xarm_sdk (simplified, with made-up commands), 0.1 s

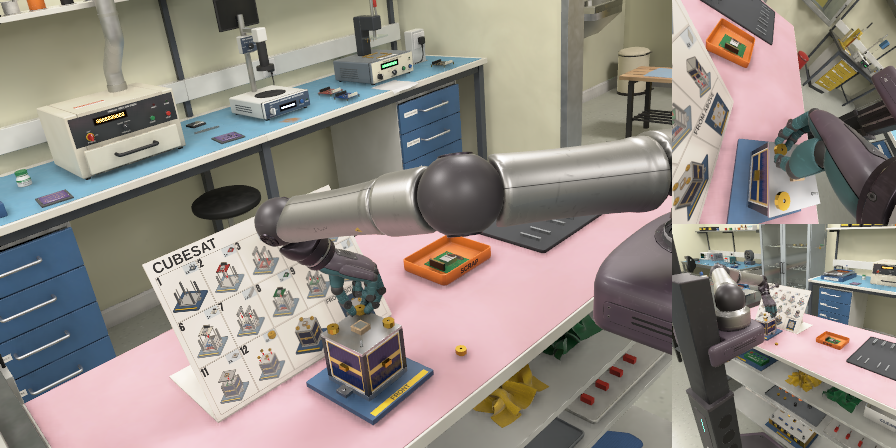R 535 244 989, 1 0 -100, -37 -93 0, 10, tips 14 35 124, 24 60 125, 5 60 124, -10 43 56, -22 42 51. Base. Camera -223 833 1585, 73 -55 -41, -64 -75 -14
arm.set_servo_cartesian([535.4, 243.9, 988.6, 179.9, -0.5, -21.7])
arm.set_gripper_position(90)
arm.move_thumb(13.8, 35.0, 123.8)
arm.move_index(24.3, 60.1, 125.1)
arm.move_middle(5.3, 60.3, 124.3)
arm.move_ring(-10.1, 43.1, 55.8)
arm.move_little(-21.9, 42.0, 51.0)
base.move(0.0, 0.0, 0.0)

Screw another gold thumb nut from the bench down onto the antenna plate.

arm.set_servo_cartesian([535.5, 244.0, 987.7, 180.1, -0.1, -50.2])
arm.set_gripper_position(0)
arm.move_thumb(17.4, 55.8, 115.9)
arm.move_index(21.8, 47.9, 120.5)
arm.move_middle(5.3, 51.4, 120.7)
arm.move_ring(-10.2, 43.3, 55.6)
arm.move_little(-21.6, 42.0, 51.1)
